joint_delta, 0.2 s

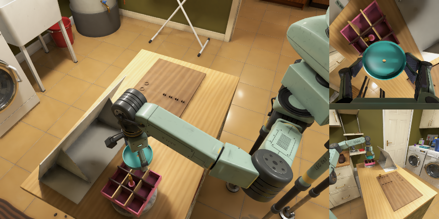R joints -42 112 81 86 68 100 -56, 757 -39 165, -1 -1 -100, 16 -99 1, 98. Torso joints 598. Base. Camera 792 363 861, -19 -62 -76, -96 29 0

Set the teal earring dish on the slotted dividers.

R499505514433513508510490 B500500500
